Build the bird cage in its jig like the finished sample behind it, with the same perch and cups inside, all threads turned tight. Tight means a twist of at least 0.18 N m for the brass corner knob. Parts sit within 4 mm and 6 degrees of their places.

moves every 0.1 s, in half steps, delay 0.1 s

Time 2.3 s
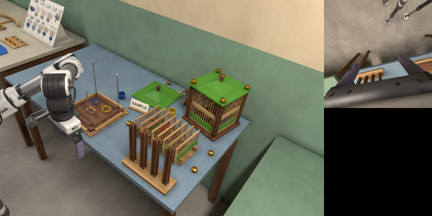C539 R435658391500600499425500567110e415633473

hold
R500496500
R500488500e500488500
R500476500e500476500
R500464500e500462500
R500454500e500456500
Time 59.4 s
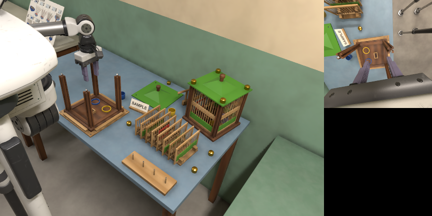C539 R435653493501600499452499412062e355600452

R543490612500452500500
R543500612500452500500
R543514612502450501500
R543530608502450501500
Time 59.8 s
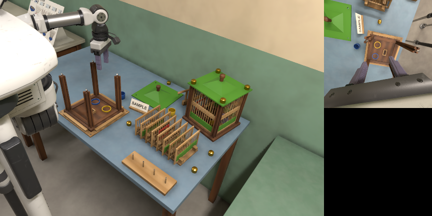C539 R444652515501600498483498401061e370599463

R539548602502450501500
R535566594502450501500
R529584581502450501500
R525598569502450501500
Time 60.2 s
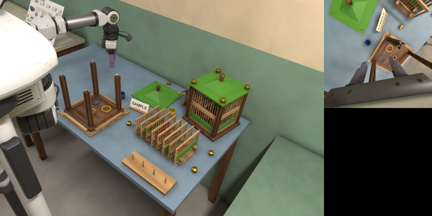C539 R452663534501600498517498402061e385605472

R520610555502452501500
R516616542504452501500
R510620531504452501500
R507620522503454499500
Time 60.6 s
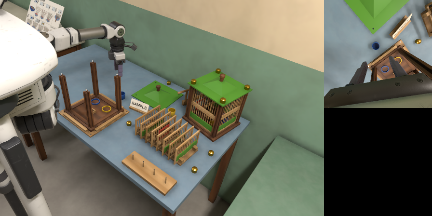C539 R455685543501600499549499413061e394616477

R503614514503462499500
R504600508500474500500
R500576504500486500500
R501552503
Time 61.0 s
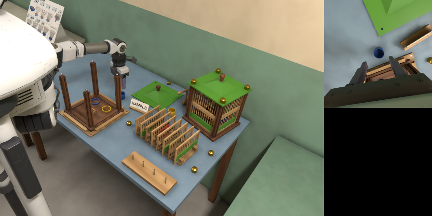C539 R456705545501600499565498424061e398627478

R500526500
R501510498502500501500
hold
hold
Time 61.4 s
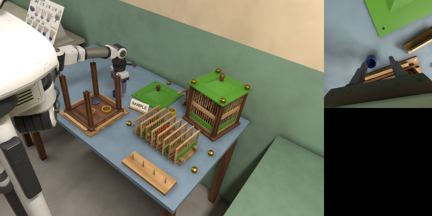C539 R456709545501600500566499425061e398629478

hold
R484498509500494500500
R466498517500486500500
R451498522500480500500
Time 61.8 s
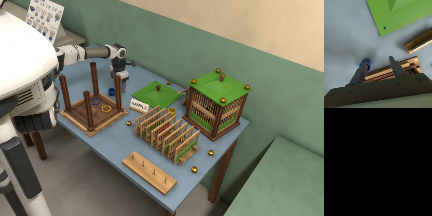C539 R453708546501600500569499427061e397629478

R451498522500478500500
R459498519500482500500
R471498515500488500500
R486500508500494500500
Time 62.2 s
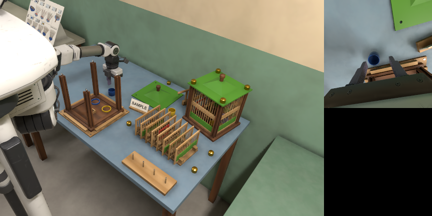C539 R445708550501600500577499436061e395629477

R495500502
hold
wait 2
Re502492501
Re507472503
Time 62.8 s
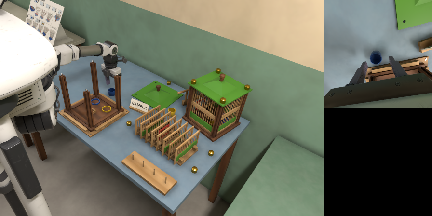C539 R444708550501600500578499437061e395628477

Re513458505
hold
Re518458503
Re526454505
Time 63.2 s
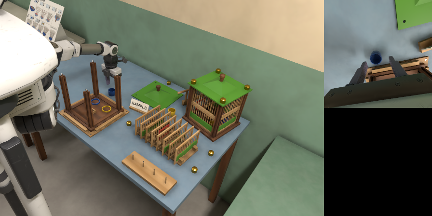C539 R444708550501600500578499437061e397621478

Re527450502
hold
hold
hold
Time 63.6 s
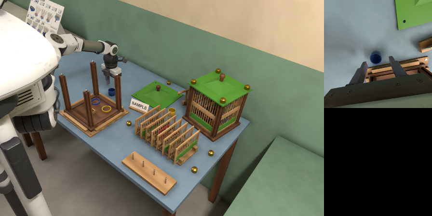C539 R444708550501600500578499437061e401615478

hold
R492514504
R486528508
R487544506
R495548502
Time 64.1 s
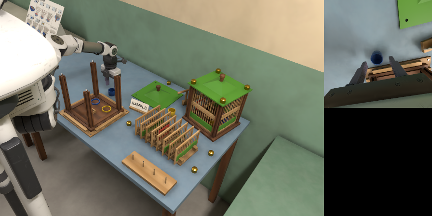C539 R442711551501600500578499437061e401619478

R500542500
R503530499
R502514501
hold
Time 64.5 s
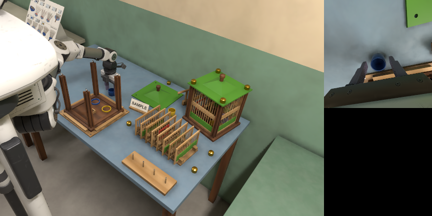C539 R442719551501600500578499437061e403623479

hold
R500500500500500500471
hold
hold
hold
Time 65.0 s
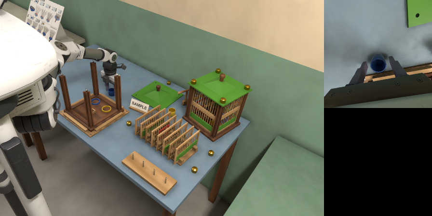C539 R442719552501600500578499437051e403623479

hold
hold
hold
R500500500500500500494
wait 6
R500472500
R500440500
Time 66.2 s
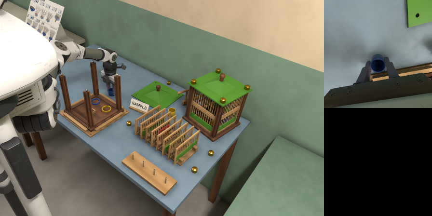C539 R442718551501600500578499437038e402622479

R498404499
R499388497
R497378497500498500500e485420488
R498378495497496501500
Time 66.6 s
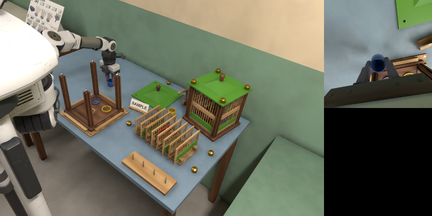C539 R442697551501600500578499437038e398609477

R495376492497494501500
R492378486498494499500e475444480
R487380482500494500500e468448477
R484384475500494500500e460456475
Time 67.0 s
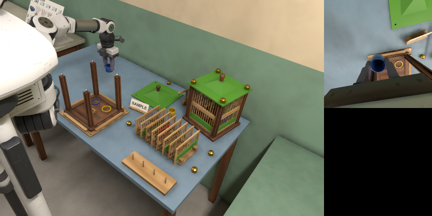C539 R441673549501600500581499441038e394596473

R477390464500494500500e451460471
R468402449498494499500e433474467
R455438432498494499500e410494460
R447482418498494499500e396522459
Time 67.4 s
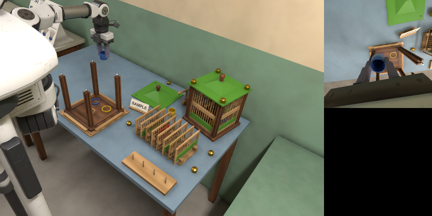C539 R435653539501600500583499444038e381590466

R451536426e403546464
R463572446500496500500e430548476
R479596464497494501500
R486600475500494500500
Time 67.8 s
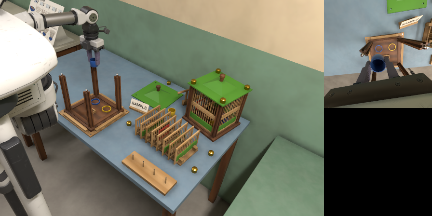C539 R427664528501600500585499447038e366598460

R490606481500494500500
R490610486
R495606492500496500500
R498598495500496500500
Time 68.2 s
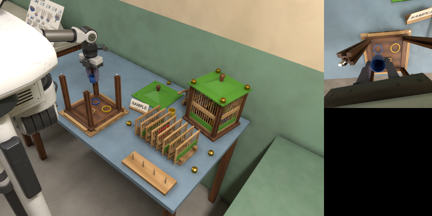C539 R425685525501600500586499450038e363607461

R499590497
R499584497500498500500
R499570497
R498550499
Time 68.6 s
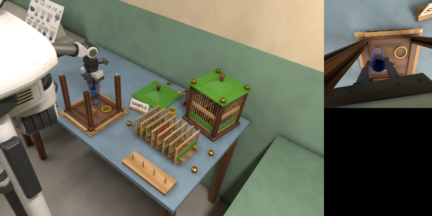C539 R425702524501600499587499451038e364616463

R499526502
R500510500
hold
hold
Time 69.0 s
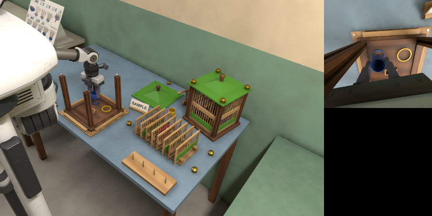C539 R425706524501600499587499451038e364618463

hold
R499514502
R501528503
R501532503
R499522502
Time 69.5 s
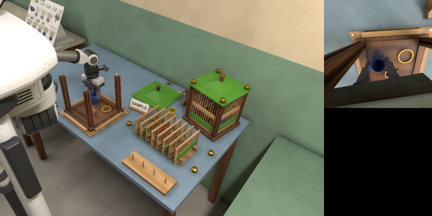C539 R425710524501600499587499451038e365620464

R498516499
R498514499
R500512500
R500510500
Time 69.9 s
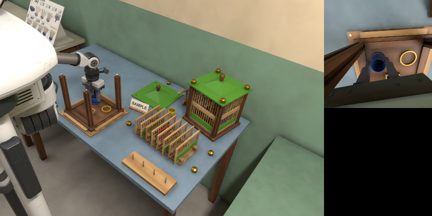C539 R425713524501600499587499451038e365622464

R502506501
hold
R500502500
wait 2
R500502500500500500516
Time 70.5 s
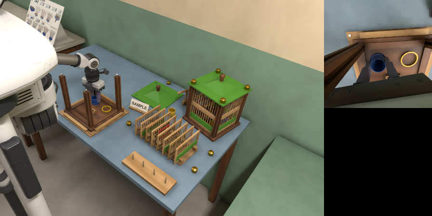C539 R425714524501600500587499451038e365622464

hold
hold
hold
hold
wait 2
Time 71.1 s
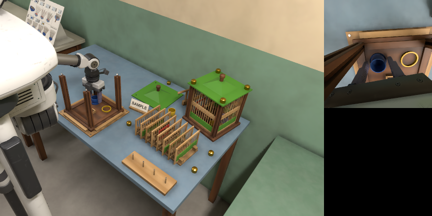C539 R425714524501600500587499451054e365622464

hold
R500472500
R500440500500500500508
R502406501
R503392499
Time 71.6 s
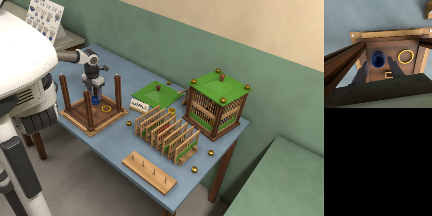C539 R425704524501600500587499451054e364617463

R509382499
R511382498
R518382498
R524384498
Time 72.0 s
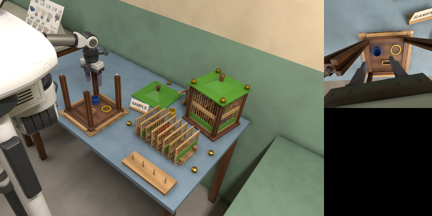C539 R427680524501600500587499451062e364604461

R536386496
R547392494
R565404492
R582422492
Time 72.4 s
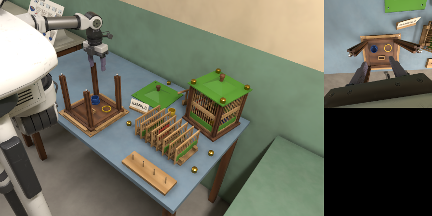C539 R436658523501600500587499451062e370593461

R600450490500504500500
R611478488500512500500
R614508487500532500500
R611532488500552500500
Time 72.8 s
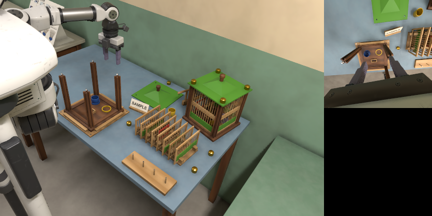C539 R457652521500600500582499443062e383591467

R607548489500566500500
R604556490500570500500
R600562488500572500500
R598566490501574498500
